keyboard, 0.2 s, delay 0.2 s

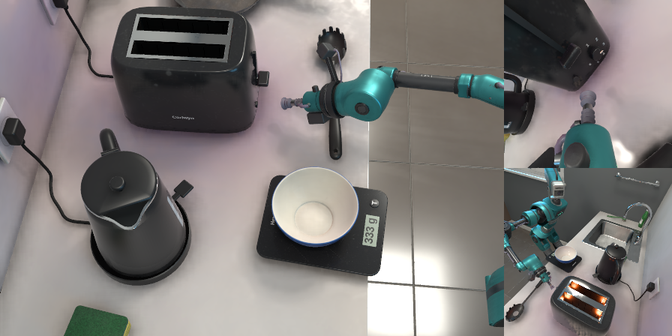R 23 1031 740, -81 50 31, 54 43 72, 40. Camera 1988, -3 87 50, 100 4 0

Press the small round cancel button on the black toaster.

> a18 f6 w2
